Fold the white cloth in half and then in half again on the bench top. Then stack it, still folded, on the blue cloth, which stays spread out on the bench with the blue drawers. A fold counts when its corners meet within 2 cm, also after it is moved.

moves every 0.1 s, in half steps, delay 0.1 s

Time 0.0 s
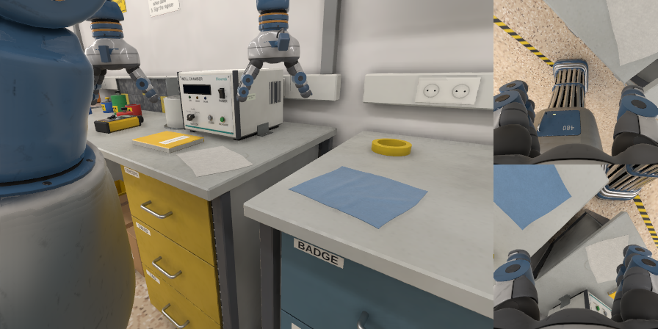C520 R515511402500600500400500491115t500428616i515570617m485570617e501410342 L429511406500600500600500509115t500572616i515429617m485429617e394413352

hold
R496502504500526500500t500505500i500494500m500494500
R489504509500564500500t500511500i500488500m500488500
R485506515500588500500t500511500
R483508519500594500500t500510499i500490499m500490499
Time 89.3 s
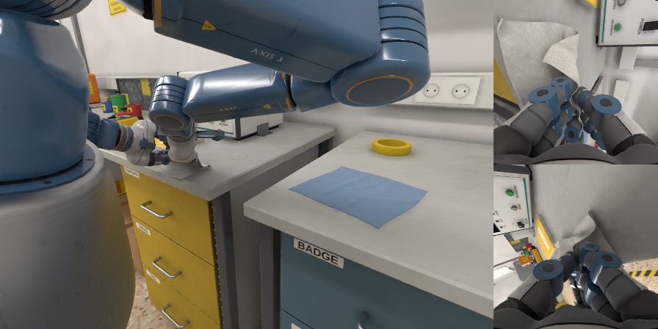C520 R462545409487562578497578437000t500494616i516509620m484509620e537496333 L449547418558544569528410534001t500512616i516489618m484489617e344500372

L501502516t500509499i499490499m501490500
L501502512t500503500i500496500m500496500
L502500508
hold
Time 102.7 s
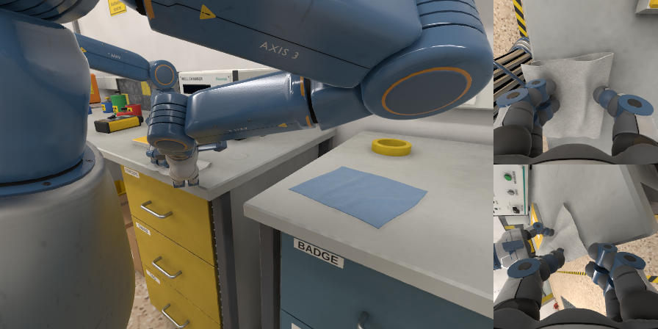C520 R463549394483559579512581443028t500474616i515525617m485524617e540497320 L446556430500600501554499584049t500537616i515465617m485465617e391479380

L502504502t500511500i500490500m500490500
Lt500508500i500491500m499491500
Lt500499500i500493500
Lt500496500i500496500
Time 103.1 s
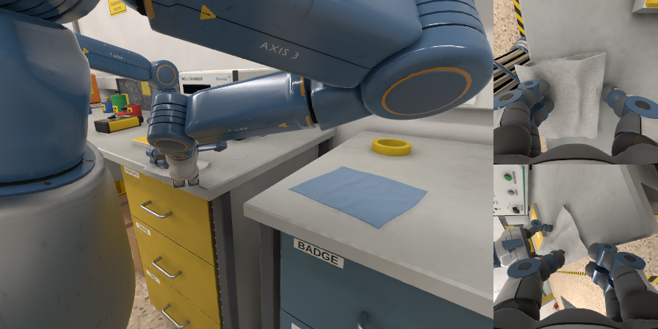C520 R463549394483559579512581443028t500474616i515525617m485524617e540497320 L446556430500600500554500584068t500547616i515457617m485457617e392479380

Lt500495500i500498500
Li500500501m500499501
Li500501501m500501501
Li500502501m500502501
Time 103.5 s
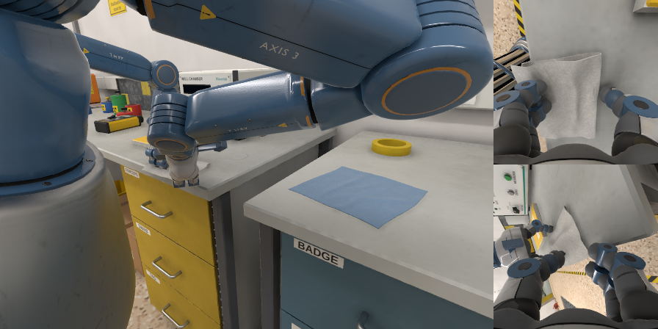C520 R463549394483559579512581443028t500474616i515525617m485524617e540497320 L446556430500600500554500584064t500542616i515456617m484456617e392479380

L500500500i500503501m500503501
Li500503500
Li500504500m501504500
Li500504500
L500500500500500500500m501504500
Li500503500
hold
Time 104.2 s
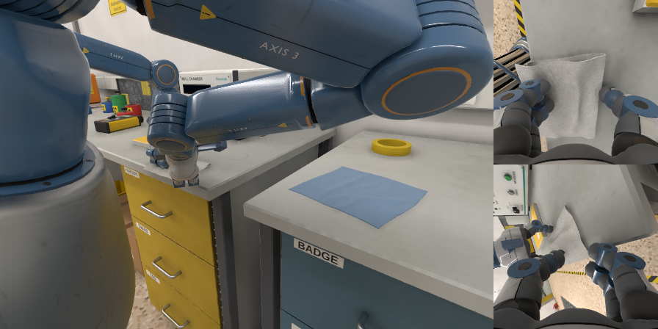C520 R463549394483559579512581443028t500474616i515525617m485524617e540497320 L446556430500600500554500584060t500542616i515460618m485460618e392479379

Lm500502500
hold
Re502470528
Re503438558 Lm499500499
Re496430570 Li500499500
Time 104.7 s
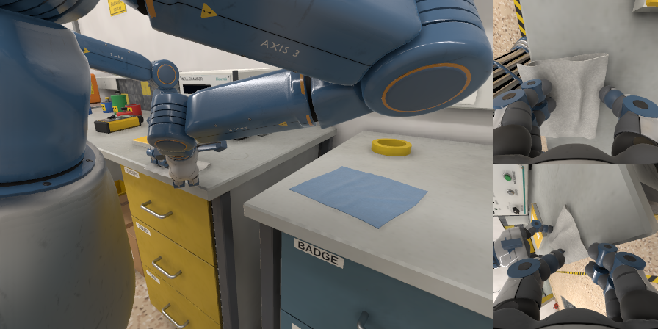C520 R463549394483559579512581443028t500474616i515525617m485524617e540490326 L446556430500600500554500584058t500542616i515461618m485461618e392479379

Re490432570 Lm500499500
Re484432569
Re476436569
Re472438567 Lm500499500
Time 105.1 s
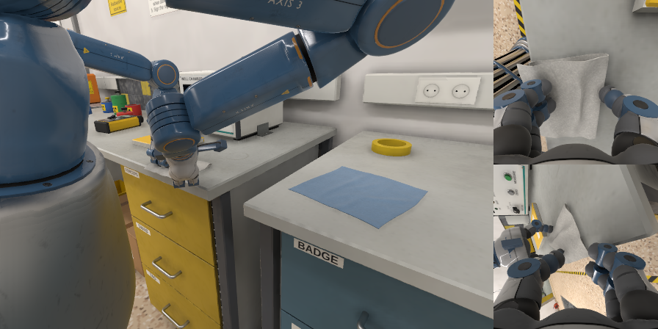C520 R463549394483559579512581443028t500474616i515525617m485524617e537476340 L446556430500600500554500584059t500542616i515461617m485461617e392479379

Re462442568
Re458444566
Re454446563
Re451452559
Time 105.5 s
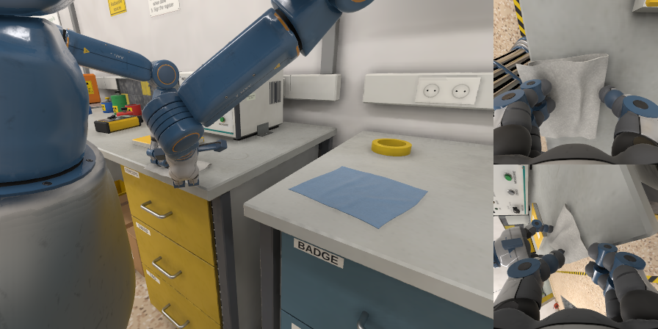C520 R463549394483559579512581443028t500474616i515525617m485524617e528464354 L446556430500600500554500584059t500542616i515460617m485460617e392479379

Rt500502500i500498500m500499500e447460555 Lt500501500i500497500m500498500
R494500502500504500500t500502499e455480546 Lt500503500i500496500m500496500
R486502503500508500500t500501500i500499500 Li500495500
R482506505502526500500t500502499i500499499 Li500495500
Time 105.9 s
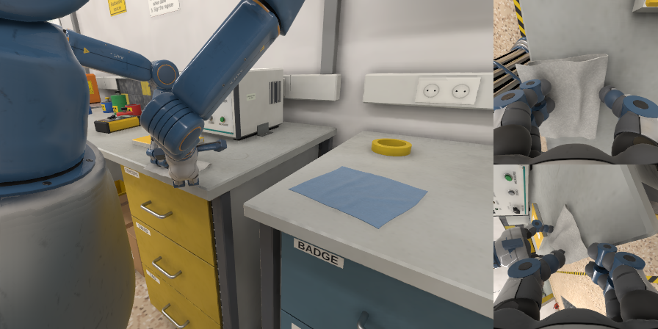C520 R462549395484558580511581443026t500475616i515524617m485524617e519459364 L446556430500600500554500584062t500543616i515459617m485459617e392479379

R478506503504544498500t500501500i500499500m500499500
R476508501504554498500 Li500498500
R478510499504558498500 Li500500499
R482514497504558498500e440606535 Li500501500
